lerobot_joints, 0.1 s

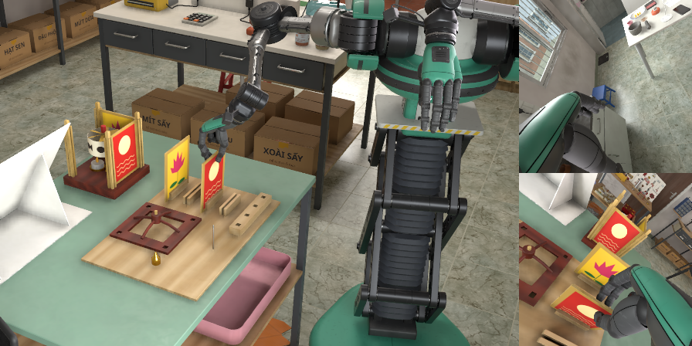R joints 101 128 -121 128 37 -92 117, 161 -578 159, 0 0 -100, -33 -94 0, 14, tips 15 33 124, 24 61 126, 6 62 125, -10 40 66, -22 40 60. L joints 117 8 -88 81 -101 89 -106, 489 -92 483, 0 0 -100, -100 0 0, 96, tips 15 12 123, 21 -106 124, 4 -106 125, -13 -107 122, -28 -104 102. Torso joints 363. Base. Camera 1775 -304 1056, -86 -8 -50, -11 99 3
{"right_j1.pos": 100.9, "right_j2.pos": 127.6, "right_j3.pos": -120.7, "right_j4.pos": 127.6, "right_j5.pos": 37.1, "right_j6.pos": -91.6, "right_j7.pos": 117.5, "right_grip.pos": 14, "right_thumb_x.pos": 15.4, "right_thumb_y.pos": 32.9, "right_thumb_z.pos": 124.3, "right_index_x.pos": 23.9, "right_index_y.pos": 61.2, "right_index_z.pos": 125.6, "right_middle_x.pos": 5.9, "right_middle_y.pos": 61.9, "right_middle_z.pos": 125.0, "right_ring_x.pos": -10.1, "right_ring_y.pos": 40.4, "right_ring_z.pos": 66.0, "right_little_x.pos": -21.6, "right_little_y.pos": 39.5, "right_little_z.pos": 59.5, "left_j1.pos": 117.0, "left_j2.pos": 7.5, "left_j3.pos": -87.5, "left_j4.pos": 81.3, "left_j5.pos": -101.2, "left_j6.pos": 89.2, "left_j7.pos": -106.4, "left_grip.pos": 100, "left_thumb_x.pos": 15.0, "left_thumb_y.pos": 12.0, "left_thumb_z.pos": 123.1, "left_index_x.pos": 21.1, "left_index_y.pos": -105.7, "left_index_z.pos": 124.2, "left_middle_x.pos": 3.9, "left_middle_y.pos": -106.2, "left_middle_z.pos": 125.3, "left_ring_x.pos": -12.6, "left_ring_y.pos": -106.9, "left_ring_z.pos": 121.5, "left_little_x.pos": -28.2, "left_little_y.pos": -104.4, "left_little_z.pos": 102.2, "t1.pos": 363.0, "forward.pos": 0.0, "left.pos": 0.0, "turn_left.pos": 0.0}

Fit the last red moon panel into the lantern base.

{"right_j1.pos": 100.8, "right_j2.pos": 127.2, "right_j3.pos": -121.9, "right_j4.pos": 127.2, "right_j5.pos": 36.6, "right_j6.pos": -90.8, "right_j7.pos": 118.3, "right_grip.pos": 13, "right_thumb_x.pos": 15.4, "right_thumb_y.pos": 33.1, "right_thumb_z.pos": 124.5, "right_index_x.pos": 24.1, "right_index_y.pos": 60.7, "right_index_z.pos": 125.8, "right_middle_x.pos": 5.9, "right_middle_y.pos": 61.3, "right_middle_z.pos": 125.0, "right_ring_x.pos": -10.1, "right_ring_y.pos": 40.3, "right_ring_z.pos": 65.9, "right_little_x.pos": -21.4, "right_little_y.pos": 39.5, "right_little_z.pos": 59.5, "left_j1.pos": 117.0, "left_j2.pos": 7.6, "left_j3.pos": -87.5, "left_j4.pos": 81.3, "left_j5.pos": -101.2, "left_j6.pos": 89.2, "left_j7.pos": -106.3, "left_grip.pos": 100, "left_thumb_x.pos": 15.0, "left_thumb_y.pos": 12.0, "left_thumb_z.pos": 123.1, "left_index_x.pos": 21.1, "left_index_y.pos": -105.7, "left_index_z.pos": 124.2, "left_middle_x.pos": 3.9, "left_middle_y.pos": -106.2, "left_middle_z.pos": 125.3, "left_ring_x.pos": -12.6, "left_ring_y.pos": -106.9, "left_ring_z.pos": 121.5, "left_little_x.pos": -28.2, "left_little_y.pos": -104.4, "left_little_z.pos": 102.2, "t1.pos": 363.0, "forward.pos": -0.1, "left.pos": 0.0, "turn_left.pos": 0.0}
